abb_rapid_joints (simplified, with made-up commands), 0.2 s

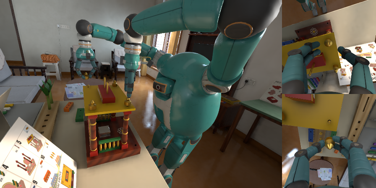R joints 113 56 -84 82 -71 93 -142, 526 -167 323, 0 0 -100, 98 19 0, 18, tips 0 -18 145, 12 16 146, -12 17 147. L joints 132 64 -95 115 -58 81 145, 375 117 344, 0 0 -100, 29 96 0, 46, tips 0 32 146, 12 -31 146, -12 -31 147. Torso joints 470. Base. Camera 541 579 539, -40 -83 -38, -92 38 12
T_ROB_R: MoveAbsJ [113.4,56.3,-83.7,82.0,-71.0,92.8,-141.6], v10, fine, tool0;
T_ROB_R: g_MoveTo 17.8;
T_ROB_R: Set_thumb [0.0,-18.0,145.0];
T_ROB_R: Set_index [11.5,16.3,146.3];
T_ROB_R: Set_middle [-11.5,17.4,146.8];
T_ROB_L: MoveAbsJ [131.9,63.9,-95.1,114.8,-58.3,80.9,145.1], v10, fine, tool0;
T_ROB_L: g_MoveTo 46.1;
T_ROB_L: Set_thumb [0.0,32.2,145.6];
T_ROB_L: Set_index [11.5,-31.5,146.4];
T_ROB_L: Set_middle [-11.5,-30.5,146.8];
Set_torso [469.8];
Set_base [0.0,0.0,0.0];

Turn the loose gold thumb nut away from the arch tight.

T_ROB_R: MoveAbsJ [114.2,52.4,-81.3,81.6,-71.1,94.2,-152.0], v200, fine, tool0;
T_ROB_R: g_MoveTo 3.2;
T_ROB_R: Set_thumb [0.0,4.0,135.1];
T_ROB_R: Set_index [11.5,-0.7,139.4];
T_ROB_R: Set_middle [-11.5,-1.7,138.8];
T_ROB_L: MoveAbsJ [131.9,63.9,-95.1,114.8,-58.4,80.9,145.1], v10, fine, tool0;
T_ROB_L: Set_index [11.5,-31.6,146.4];
T_ROB_L: Set_middle [-11.5,-30.4,146.9];
Set_base [0.0,0.1,0.0];
